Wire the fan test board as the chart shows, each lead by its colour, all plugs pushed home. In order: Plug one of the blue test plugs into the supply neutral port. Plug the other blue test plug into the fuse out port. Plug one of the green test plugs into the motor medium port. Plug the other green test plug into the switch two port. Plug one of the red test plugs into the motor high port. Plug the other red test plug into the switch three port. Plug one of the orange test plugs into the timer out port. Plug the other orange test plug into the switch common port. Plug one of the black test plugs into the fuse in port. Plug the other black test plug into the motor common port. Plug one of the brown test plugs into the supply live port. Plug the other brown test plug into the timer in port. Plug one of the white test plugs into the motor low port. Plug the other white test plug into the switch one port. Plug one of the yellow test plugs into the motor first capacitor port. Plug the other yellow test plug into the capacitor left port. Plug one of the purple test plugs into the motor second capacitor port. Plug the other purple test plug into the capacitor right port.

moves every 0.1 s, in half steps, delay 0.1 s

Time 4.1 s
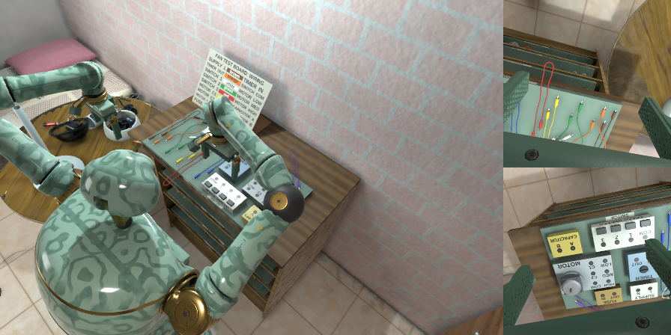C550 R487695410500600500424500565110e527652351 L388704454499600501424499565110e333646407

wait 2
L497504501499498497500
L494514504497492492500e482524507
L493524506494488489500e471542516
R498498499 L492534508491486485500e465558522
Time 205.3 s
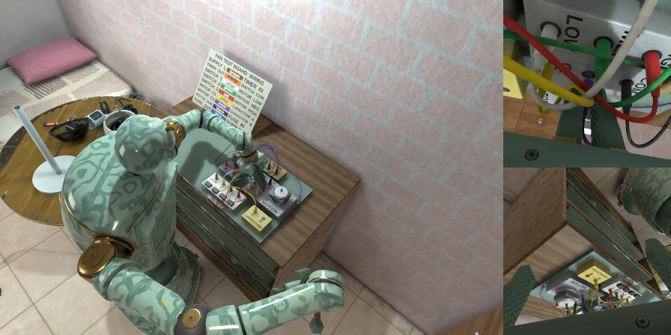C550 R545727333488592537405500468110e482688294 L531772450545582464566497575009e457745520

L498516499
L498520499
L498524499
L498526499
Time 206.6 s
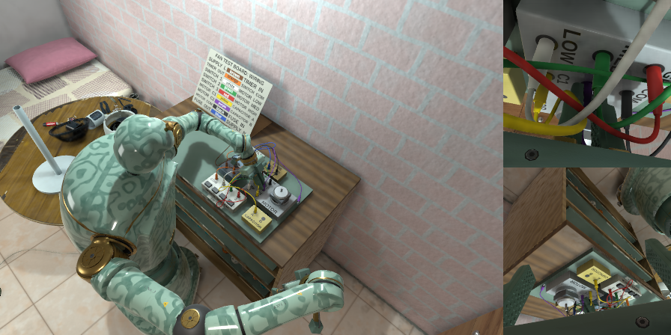C550 R544727333488592537405500468110e482688294 L531774450546581463565497576009e455747519

hold
hold
hold
L498500499500500500510
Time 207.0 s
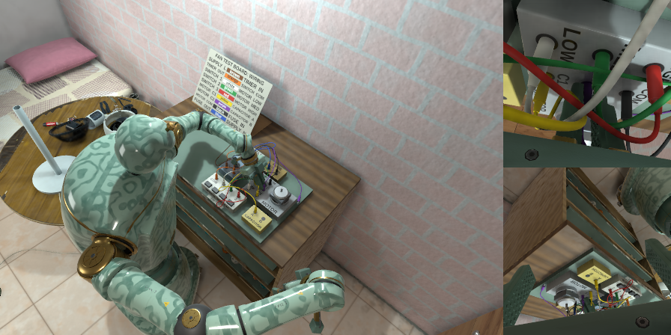C550 R545727333488592537405500468110e482688294 L531775450544582464566498576009e456747520

hold
hold
hold
L497498501
L495490502
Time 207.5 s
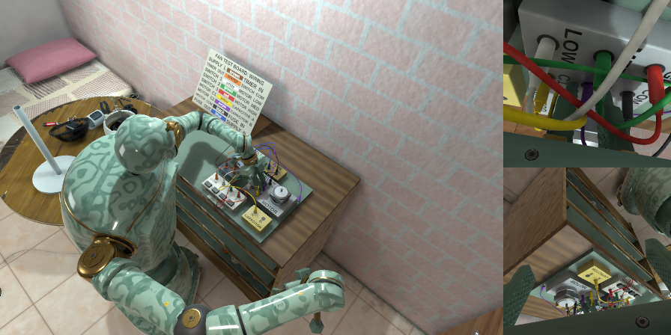C550 R545727333488592537405500468110e482688294 L530775450544582464566498576019e456747520

L491478505
L491458511503494503500
L489440515506486507500e524456515
L498426510509474515500e558468497
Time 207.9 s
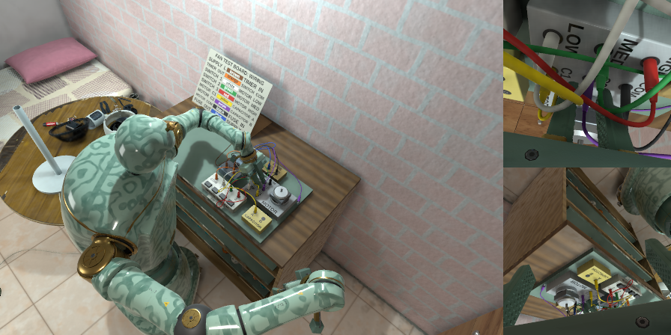C550 R545727333488592537405500468110e482688294 L529770451544583465564498576019e457742522

L508422506512462523506e592480472
L523430503514452528500e613476455
L533444503513446530500e613456451
L541466505512442533500e601444452
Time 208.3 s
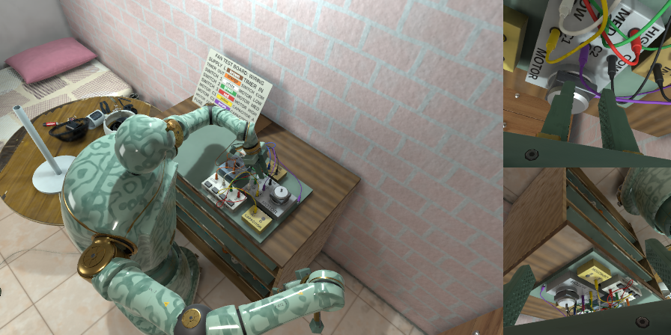C550 R545727333488592537405500468110e482688294 L530755453539591483543499590025e473736518

L543486506508440536500e583444455
L543496506505438539500e567448457
L540500502500438539500e555452458
L539500500495436537500e545460461
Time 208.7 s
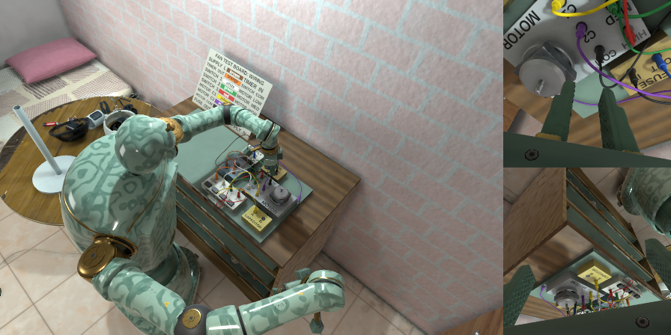C550 R545727333488592537405500468110e482688294 L539751455517599501501499600025e491725508

L542500498490436537500e538468462
L545498497485438535500e534474462
L545498496481438533500e529480462
L546498494478438530500e524488465
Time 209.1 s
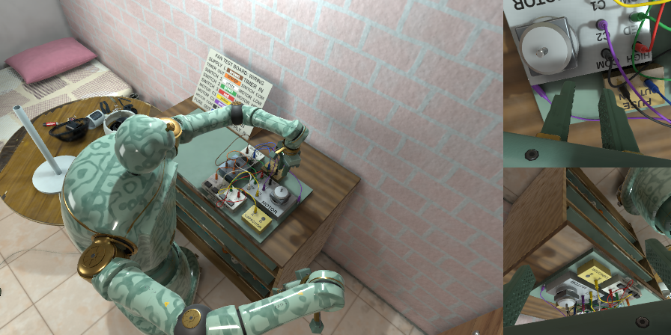C550 R545727333488592537405500468110e482688294 L548751455489599496456499590025e500717499

L547498492475438528500e521494466
L550498491472438525500e517500470
L551500492469438521500e514510473
L547514492470444515500e505524483
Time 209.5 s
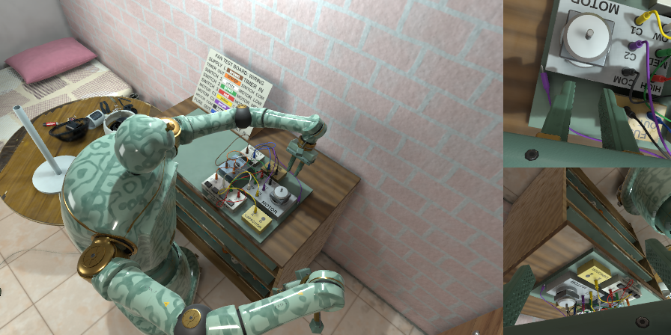C550 R545727333488592537405500468110e482688294 L558751453476593471422499562025e505715492

L537536494471450512500
L529558497475456509500
L524576500478462506500
L520584500480468502500
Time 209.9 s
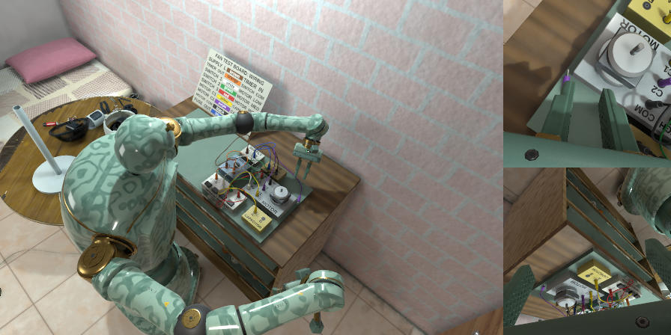C550 R545727333488592537405500468110e482688294 L567757452482582445405499530025e505721489

L515584500480470500500
L513568501486474498500
L508548501490482498500
L504524502494490498500
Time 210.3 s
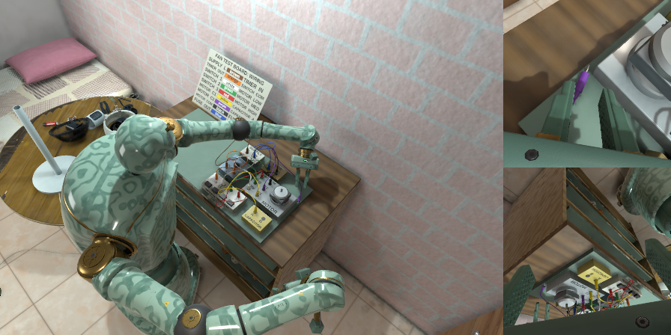C550 R545727333488592537405500468110e482688294 L571773452494573432400500509025e502732491

hold
L499500502
hold
hold
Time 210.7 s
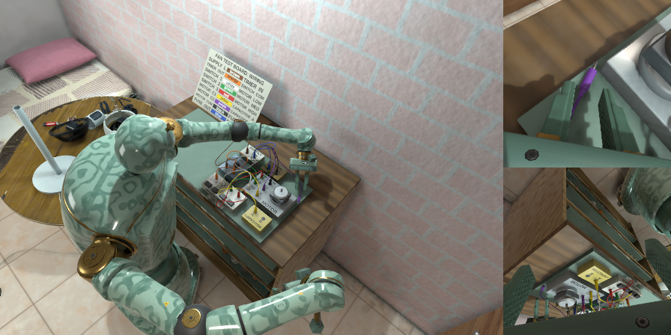C550 R545727333488592537405500468110e482688294 L571776452498571430400501505025e501734492

hold
L499498487491500501500
L498500473482498501500
L497504466475498502500
L498506469476496500500
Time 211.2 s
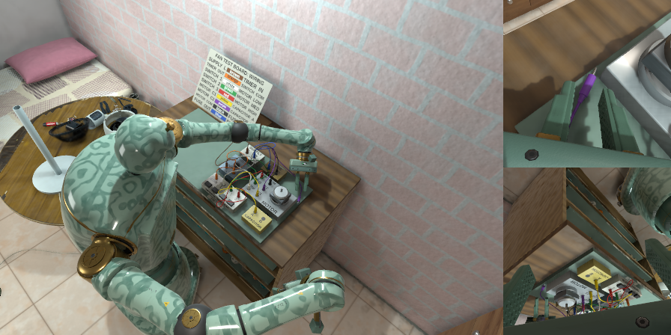C550 R545727333488592537405500468110e482688294 L571776449498567426400501504025e501735491

L498514480485498500500
L498520490
L499524497
L497522501
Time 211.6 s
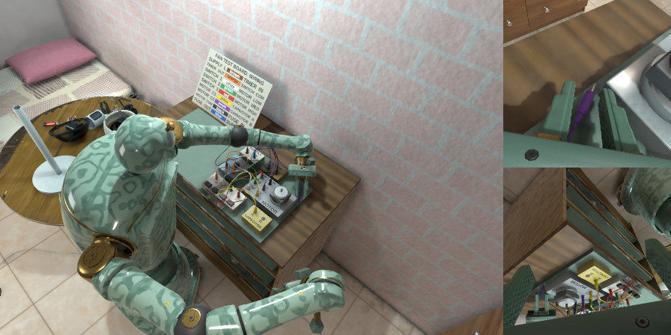C550 R545727333488592537405500468110e482688294 L571779445498558419400501503025e501739488

L497518501
L499512502
L500506500
hold
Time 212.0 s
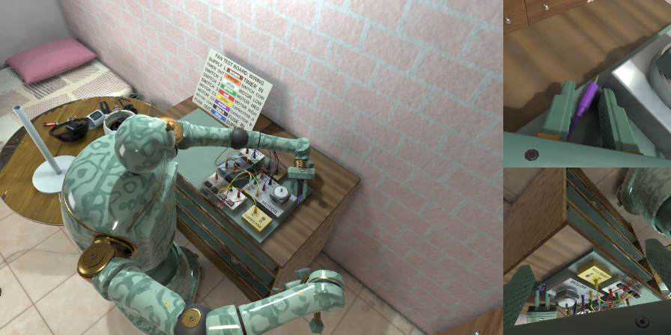C550 R545727333488592537405500468110e482688294 L571783445498558419400501503025e501740486

hold
L499500502500500500475
hold
hold
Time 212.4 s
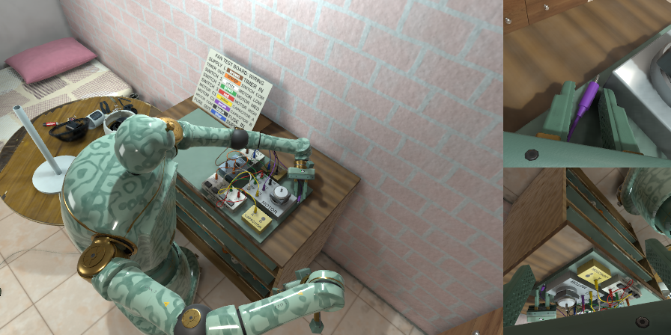C550 R545727333488592537405500468110e482688294 L571783445498558419400501503017e501740486

L498500499
hold
hold
L498490499
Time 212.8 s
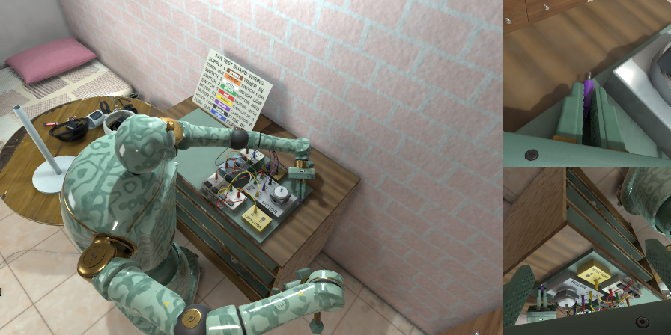C550 R545727333488592537405500468110e482688294 L571783445498558419400501503009e501740486

L498476499502502501500
L495448496506506501500
L491424492511510500500
L487404490516516498500
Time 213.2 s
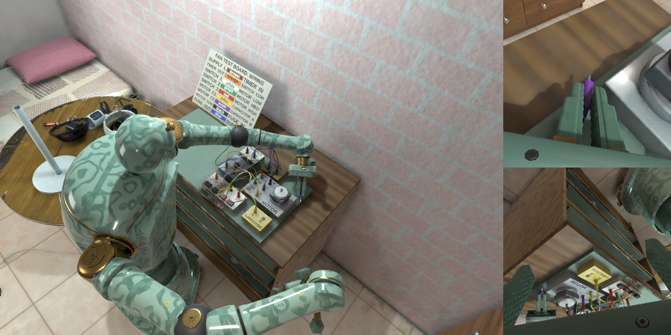C550 R545727333488592537405500468110e482688294 L571777445496561421400501506009e501738488

L483394488519520497500
L480396487523522497500
L475406483526526496500
L466428479532532492500
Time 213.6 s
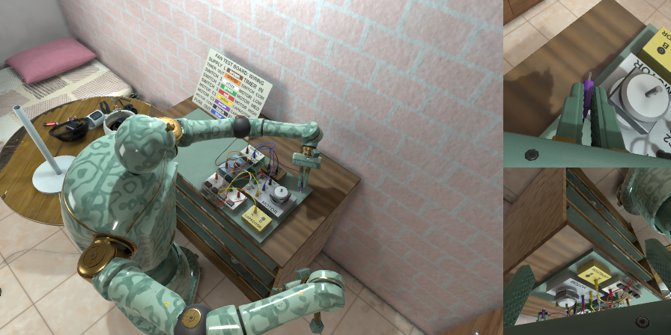C550 R545727333488592537405500468110e482688294 L567756442487572432402501519009e503728491

L455456474538538488500
L445482470544542484500
L442496468546546479500
L441500466544550473500
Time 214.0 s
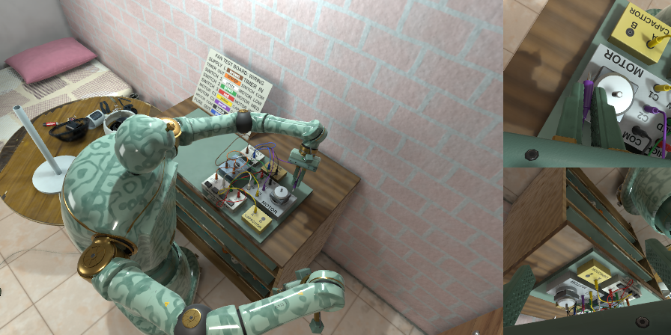C550 R545727333488592537405500468110e482688294 L557748436480590460411500545009e506719489

L443500465541550470500
L446500464538548466500e509472489
L447498462537548464500
L449498461532548461500e509470484
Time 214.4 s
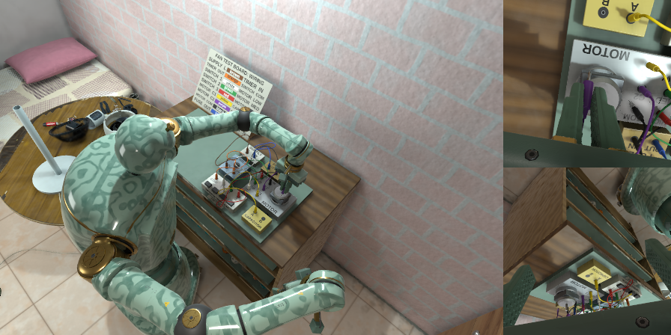C550 R545727333488592537405500468110e482688294 L546749429494600494432500574009e507714487

L450496459529548458500e508472482
L453498458525548456500
L455504459521546457500
L462524466516542459500
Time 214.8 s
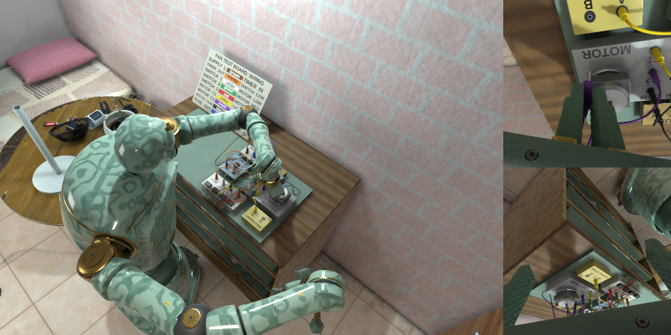C550 R545727333488592537405500468110e482687294 L536749421526596512461499592009e509709484

L472544475511536464500
L479560482506530470500
L485566489504524476500e488584503
L489562495502516481500e483580508
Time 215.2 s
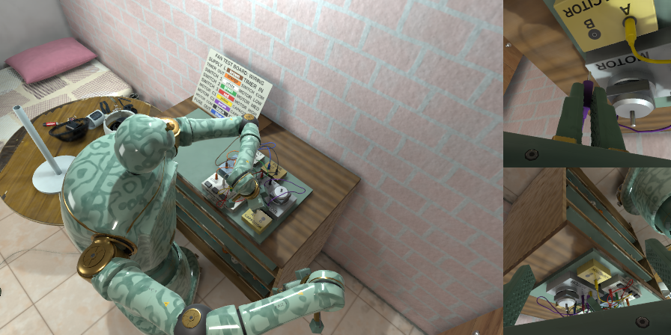C550 R545727333488592537405500468110e482688294 L531759415552585509485498599009e510716481

L493552497500510489500
L496534498
L498520499501502498500
L500508500
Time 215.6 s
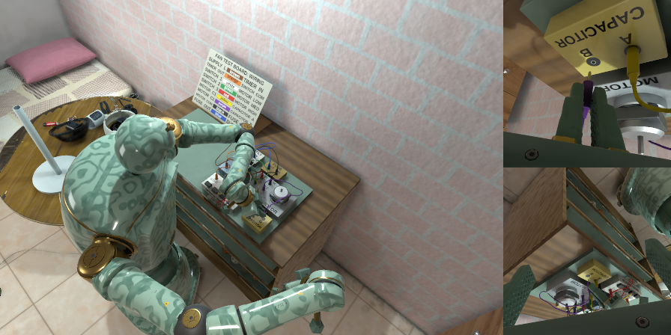C550 R545727333488592537405500468110e482688294 L530768415558581506492498600009e507729482

L500502500
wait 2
L497502501
L497506503
L498510506
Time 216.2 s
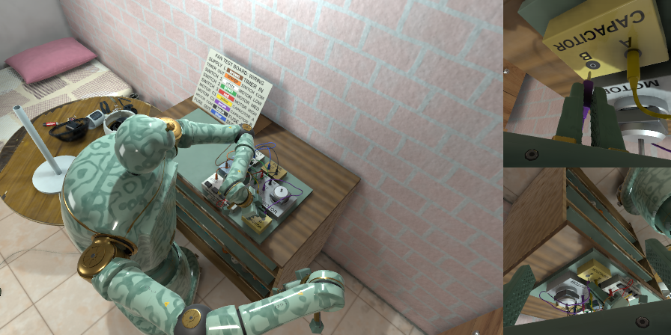C550 R545727333488592537405500468110e482688294 L530769415558581506492498600009e506730482

L498510504
L499510502
L498510499
L500510500
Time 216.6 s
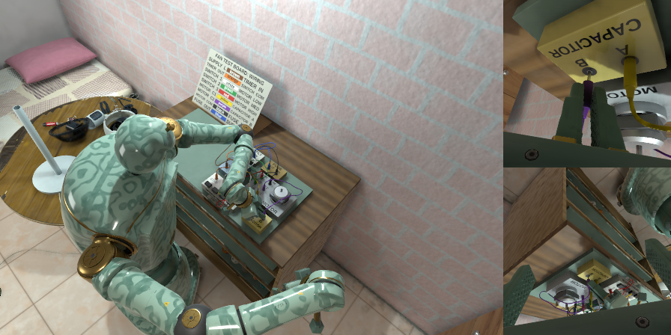C550 R545727333488592537405500468110e482688294 L530772416558581506492498600009e506732483

L497514501
L497514501
L497514501
L497516501
